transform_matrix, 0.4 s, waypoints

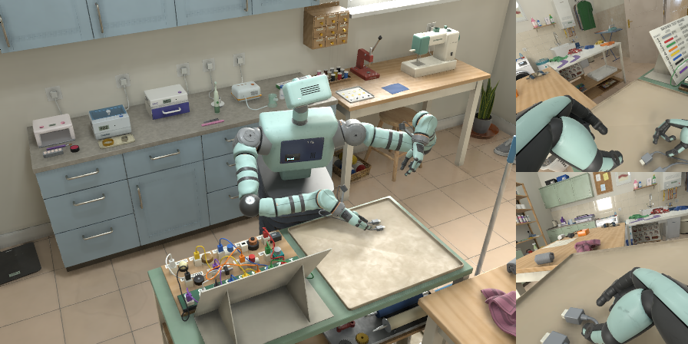R 476 190 38, -8 83 -55, 99 10 0, 16, tips 12 20 104, 13 60 105, 5 36 62. L 430 334 243, 0 -51 -86, -100 0 0, 16, tips 13 -19 105, 12 -59 105, 5 -36 62. Base. Camera 1960 -446 1320, -83 11 -55, 15 99 -2
right matrix: -0.055 0.995 -0.084 0.476 0.545 0.100 0.833 0.190 0.837 0.001 -0.547 0.038; gripper: 0.016; thumb: 0.012 0.020 0.104; index: 0.013 0.060 0.105; middle: 0.005 0.036 0.062
left matrix: 0.001 -1.000 0.003 0.430 -0.862 -0.003 -0.507 0.334 0.507 -0.002 -0.862 0.243; gripper: 0.016; thumb: 0.013 -0.019 0.105; index: 0.012 -0.059 0.105; middle: 0.005 -0.036 0.062
base: 0.000 0.000 0.000

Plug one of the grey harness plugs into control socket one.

right matrix: -0.059 0.995 -0.081 0.482 0.536 0.100 0.838 0.228 0.842 0.006 -0.539 0.012; index: 0.013 0.059 0.105
left matrix: 0.001 -1.000 0.003 0.430 -0.863 -0.003 -0.505 0.334 0.505 -0.002 -0.863 0.243; index: 0.012 -0.059 0.106; middle: 0.005 -0.037 0.062
